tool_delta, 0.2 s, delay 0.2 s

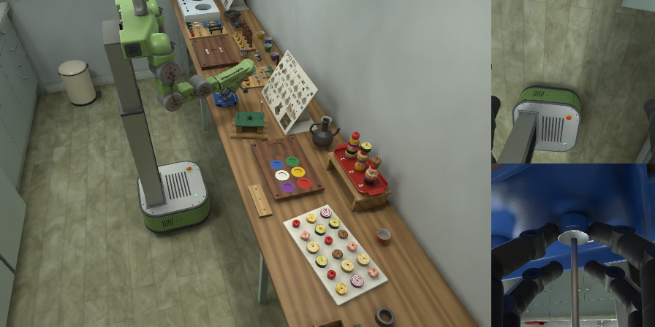R -129 1255 1809, -56 82 12, -20 0 -98, 22, tips 19 -18 147, 18 20 147, -18 17 147, -18 -17 147. L -631 1208 2402, 0 100 0, 93 0 38, 126, tips 18 74 147, 18 -74 147, -18 -74 147, -18 74 147. Base. Camera 2141, 0 71 70, 100 0 0

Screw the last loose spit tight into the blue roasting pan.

R500501500500500501484t500509495i500485494m500487494r500514494 L499500500 B500500500
